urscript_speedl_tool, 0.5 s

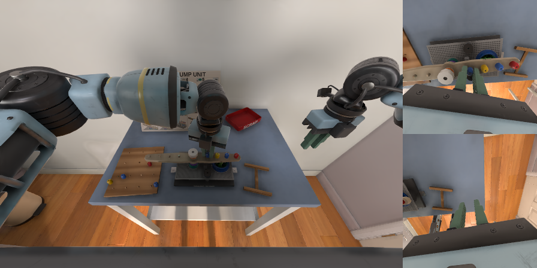R 342 327 270, 0 100 0, 99 0 11, 21. L 22 376 271, 0 100 0, 95 0 -32, 14. Base. Head 0 46. Camera 489, 0 72 69, 100 0 0

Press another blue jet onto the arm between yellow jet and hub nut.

speedl(in_tool([0.000, 0.000, 0.000, 0.00, 0.00, 0.00]), a=5) # right
rq_move(207) # right
speedl(in_tool([0.000, 0.000, 0.000, 0.00, 0.00, 0.00]), a=5) # left
rq_move(238) # left
set_base([0.000, 0.000, 0.000])
set_head([0.00, 0.00])
